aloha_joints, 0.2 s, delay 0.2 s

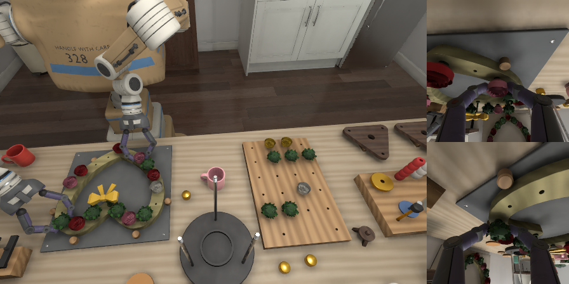R joints 98 15 -114 65 -36 13 6, 588 -77 52, 34 46 -82, -81 59 0, 30, tips 0 -23 145, 0 24 146. L joints 115 -2 -122 127 -71 -30 127, 394 119 51, 57 -1 -82, 2 100 0, 29, tips 0 22 145, 0 -24 145. Torso joints 408. Base. Camera 833 322 655, -61 6 -79, 11 99 -1
[2.008, -0.035, -2.135, 2.221, -1.237, -0.517, 2.214, 0.23, 0.000, 0.022, 0.145, 0.000, -0.024, 0.145, 1.712, 0.253, -1.986, 1.129, -0.622, 0.219, 0.106, 0.24, 0.000, -0.023, 0.145, 0.000, 0.024, 0.146, 0.408, 0.000, 0.000, 0.000]

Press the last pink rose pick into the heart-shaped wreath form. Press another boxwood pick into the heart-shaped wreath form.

[1.977, -0.031, -2.152, 2.192, -1.217, -0.531, 2.179, 0.11, 0.000, -0.008, 0.131, 0.000, 0.020, 0.121, 1.690, 0.233, -1.998, 1.092, -0.618, 0.231, 0.096, 0.12, 0.000, 0.008, 0.130, 0.000, -0.020, 0.121, 0.406, 0.000, 0.000, 0.000]
